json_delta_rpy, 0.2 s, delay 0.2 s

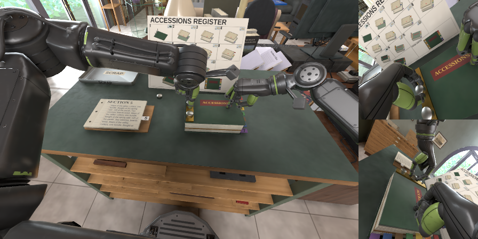R 497 -130 68, 7 35 -93, 19 92 36, 0, tips 21 44 80, 17 51 125, 6 44 75, -10 40 66, -20 34 61. L 486 16 82, 0 0 -100, -99 -13 0, 17, tips 15 -32 124, 24 -63 125, 6 -64 125, -10 -42 56, -21 -41 51. Base. Head 7 49. Camera 97 8 429, 65 8 -75, 12 -99 0

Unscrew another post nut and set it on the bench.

{"right": {"position": {"x": 0.1, "y": -0.4, "z": -0.1}}, "left": {"position": {"x": 0.2, "y": -0.1, "z": -0.8}, "rotation": {"roll": -0.2, "pitch": -0.2, "yaw": 24.1}, "grip": 0.02}}
